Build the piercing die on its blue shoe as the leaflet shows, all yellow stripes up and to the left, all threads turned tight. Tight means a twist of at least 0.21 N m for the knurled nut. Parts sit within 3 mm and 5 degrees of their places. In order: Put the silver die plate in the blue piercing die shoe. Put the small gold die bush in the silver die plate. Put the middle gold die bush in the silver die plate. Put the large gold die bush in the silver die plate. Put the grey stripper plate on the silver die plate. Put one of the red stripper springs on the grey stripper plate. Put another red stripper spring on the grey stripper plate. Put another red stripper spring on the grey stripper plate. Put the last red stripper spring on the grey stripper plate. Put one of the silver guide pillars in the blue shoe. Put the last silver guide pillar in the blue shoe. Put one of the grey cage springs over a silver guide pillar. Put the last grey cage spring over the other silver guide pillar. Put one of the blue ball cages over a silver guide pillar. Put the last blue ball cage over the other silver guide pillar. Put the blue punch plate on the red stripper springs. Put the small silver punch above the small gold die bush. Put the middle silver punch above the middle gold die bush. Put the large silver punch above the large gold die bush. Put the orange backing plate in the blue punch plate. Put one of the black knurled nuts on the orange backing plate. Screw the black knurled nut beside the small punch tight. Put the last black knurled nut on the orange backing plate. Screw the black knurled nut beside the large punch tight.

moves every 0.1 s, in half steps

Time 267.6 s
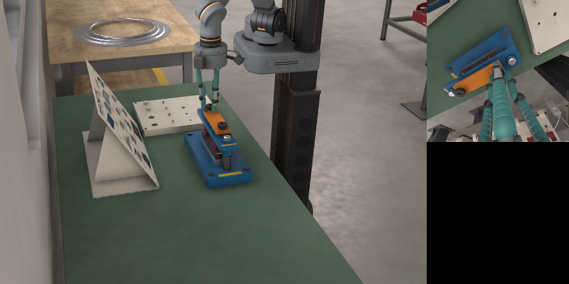C529 R497676631500600500461500592029e525574674

R500502502502604500500
R500502502502604500500
R500502502500604500500
R500502502500604500500
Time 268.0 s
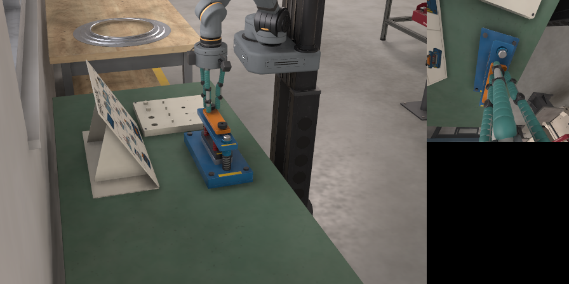C529 R497676631500600499538501593029e527575674

R500502502502604498500e508514497
R500502502502604498500
R500502502502606500500
R500502502502606500500
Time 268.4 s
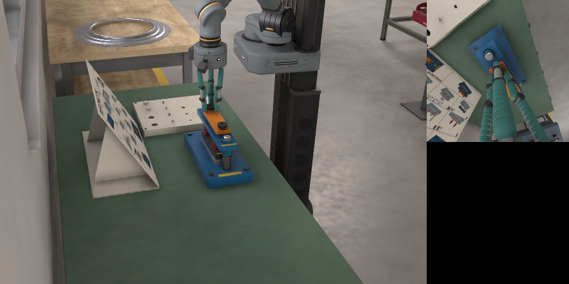C529 R497676631500600499593500537029e529577674

R500502502502604500500
R500502502502604500500
R500502502502596500510
R500502502502560500508
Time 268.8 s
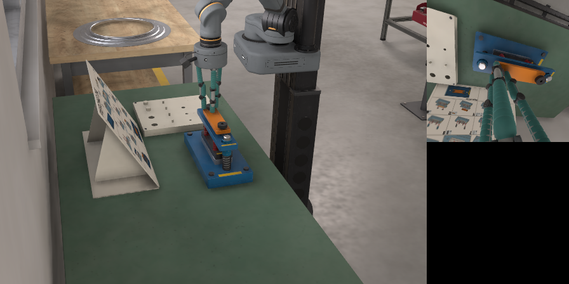C529 R498676631500600499594500466031e530578674

hold
R500500498
R500500498500492500500
R500500498500456500500
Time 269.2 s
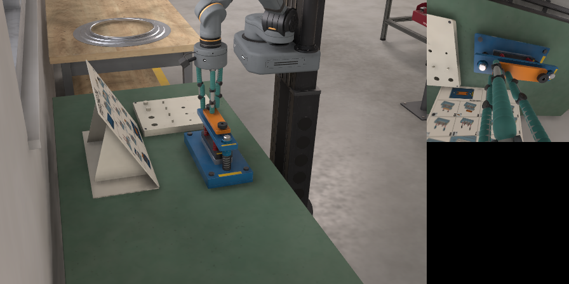C529 R497677631500600500594500465037e530579674

R500498500500416500500
R500500500500398500500
R500500500498396500500
R502500500498396500500
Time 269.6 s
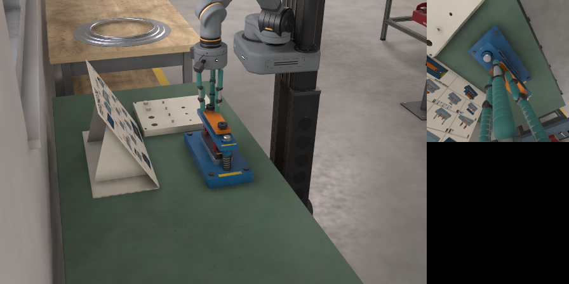C529 R497677631500600499590500543037e529577674

R500500500500396500500e498498500
R498500500500396500500
R500500500500396500500
R500500500500396500500
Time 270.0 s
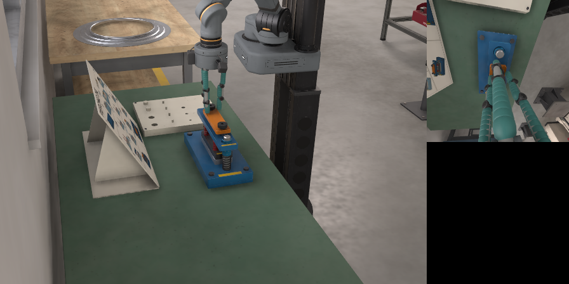C529 R498677631500600500533500594037e528576674

R500500500500396498500
R500500500500396498500
R500500500498396500500
R500498500498396500500
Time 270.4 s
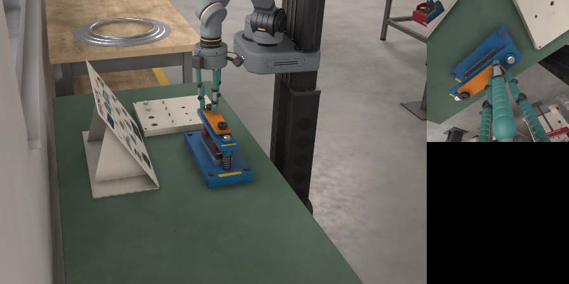C529 R498677631500600499455500589037e526574674

R500500500500398500500
R500500500500398498500e494500500
R500500500500396498500
R500500500500396500500
